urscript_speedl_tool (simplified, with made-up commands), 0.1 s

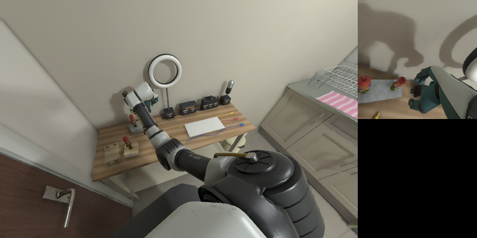R -184 520 577, -1 100 1, -6 -1 100, 47, tips 15 16 124, 24 78 126, 6 77 125, -10 41 64, -22 40 58. Base. Head -36 47. Camera 697, 0 74 67, 100 0 0

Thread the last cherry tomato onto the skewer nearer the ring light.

speedl(in_tool([-0.165, -0.109, -0.080, -0.03, 0.01, -0.36]), a=5)
rq_move(131)
set_thumb([0.000, 0.000, 0.000])
set_index([0.000, 0.000, 0.000])
set_middle([0.000, 0.000, 0.000])
set_ring([0.000, 0.005, 0.014])
set_little([0.000, 0.000, 0.000])
set_base([0.000, 0.000, 0.00])
set_head([0.00, 0.00])
